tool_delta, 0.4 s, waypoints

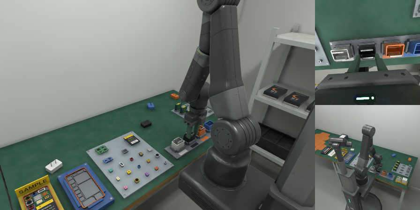R 203 576 777, -1 100 0, 74 0 67, 44. Base. Camera 643, 3 48 87, 100 -6 0

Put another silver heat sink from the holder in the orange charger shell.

R509519474500500501507 B500500500
